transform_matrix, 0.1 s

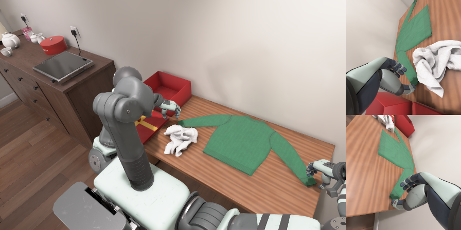R 450 -412 112, 0 1 -100, 62 78 1, 39, tips 13 13 105, 18 65 105, 3 65 105, -10 66 102. L 451 224 117, 11 9 -99, -67 75 -1, 39, tips 13 -13 105, 18 -65 105, 3 -65 105, -10 -66 102. Base. Camera -137 -326 863, 54 50 -67, 59 -80 -11
right matrix: -0.784 0.621 0.005 0.450 0.621 0.784 0.007 -0.412 0.001 0.008 -1.000 0.112; gripper: 0.039; thumb: 0.013 0.013 0.105; index: 0.018 0.065 0.105; middle: 0.003 0.065 0.105; ring: -0.010 0.066 0.102
left matrix: -0.737 -0.667 0.112 0.451 -0.661 0.745 0.092 0.224 -0.144 -0.006 -0.990 0.117; gripper: 0.039; thumb: 0.013 -0.013 0.105; index: 0.018 -0.065 0.105; middle: 0.003 -0.065 0.105; ring: -0.010 -0.066 0.102
base: 0.000 0.000 0.000

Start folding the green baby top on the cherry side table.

right matrix: -0.789 0.614 -0.006 0.454 0.614 0.789 0.003 -0.412 0.007 -0.001 -1.000 0.110; index: 0.018 0.065 0.106
left matrix: -0.738 -0.667 0.105 0.456 -0.661 0.745 0.091 0.224 -0.139 -0.002 -0.990 0.114; index: 0.018 -0.065 0.106; ring: -0.010 -0.065 0.102
base: 0.039 0.002 0.000
